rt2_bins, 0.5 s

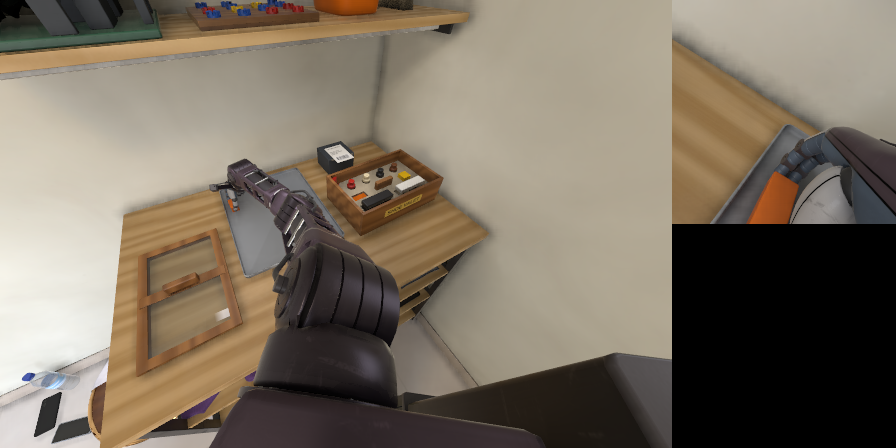R 494 -613 25, 20 16 -97, 62 -78 0, 46, tips 13 9 104, 20 67 105, 5 67 105, -8 34 50, -18 33 45. Base. Head -83 49. Camera 60 -82 573, 8 -65 -75, -99 -12 0

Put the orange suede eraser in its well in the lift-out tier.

0 128 128 154 128 128 128 157 128 128 128 128 128 128 128 128 128 128 129 127 128 129 127 128 128 128 128 128
